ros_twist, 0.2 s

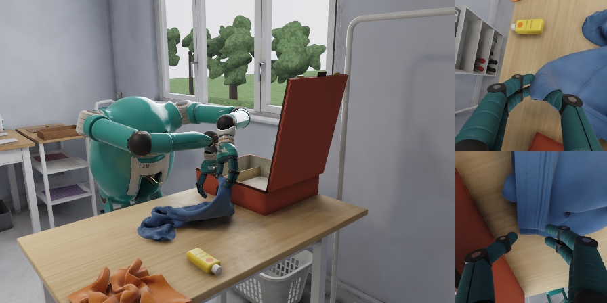R 436 104 59, 5 -7 -100, -24 -97 5, 45, tips 0 -31 146, 12 31 147, -12 30 147. L 660 5 179, 42 -36 -83, -91 -16 -39, 0, tips 0 11 145, 12 -2 145, -12 -2 146. Base. Camera 1625 -822 624, -73 63 -25, 65 76 -1

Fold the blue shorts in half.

right_twist: {linear: {x: 0.011, y: 0.007, z: -0.027}, angular: {x: 0.00, y: 0.02, z: 0.00}}
right_gripper: {position: 0.045}
right_thumb: {thumb_x: 0.000, thumb_y: 0.000, thumb_z: 0.000}
right_index: {index_x: 0.000, index_y: 0.000, index_z: 0.000}
right_middle: {middle_x: 0.000, middle_y: 0.000, middle_z: 0.000}
left_twist: {linear: {x: 0.000, y: 0.000, z: 0.000}, angular: {x: 0.00, y: 0.00, z: 0.00}}
left_gripper: {position: 0.000}
left_thumb: {thumb_x: 0.000, thumb_y: 0.000, thumb_z: 0.000}
left_index: {index_x: 0.000, index_y: 0.000, index_z: 0.000}
left_middle: {middle_x: 0.000, middle_y: 0.000, middle_z: 0.000}
cmd_vel: {linear: {x: 0.000, y: 0.000}, angular: {z: 0.00}}
